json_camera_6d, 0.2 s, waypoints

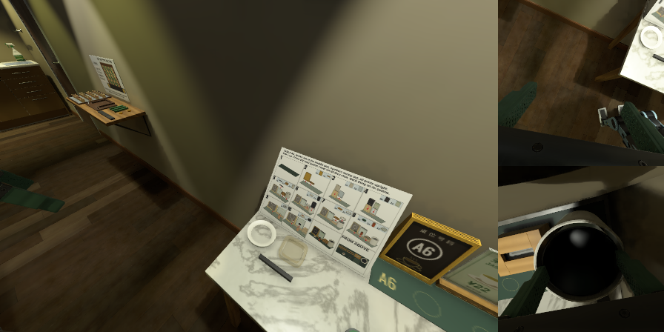R 847 370 320, -1 79 62, 79 38 -48, 87. L -388 50 323, 19 49 85, 89 27 -36, 110. Base. Camera 631, 0 -79 -62
{"right": {"position": [0.847, 0.370, 0.320], "rotation": [0.610, -0.487, 0.625, 0.793, 0.381, -0.476], "gripper": 0.087}, "left": {"position": [-0.388, 0.050, 0.323], "rotation": [0.407, -0.830, 0.380, 0.893, 0.274, -0.358], "gripper": 0.110}, "base": [0.000, 0.000, 0.000]}

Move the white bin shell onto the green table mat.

{"right": {"position": [0.848, 0.371, 0.320], "rotation": [0.604, -0.486, 0.631, 0.797, 0.379, -0.471], "gripper": 0.065}, "left": {"position": [-0.388, 0.049, 0.323], "rotation": [0.397, -0.836, 0.379, 0.897, 0.265, -0.354], "gripper": 0.110}, "base": [0.000, 0.000, 0.000]}
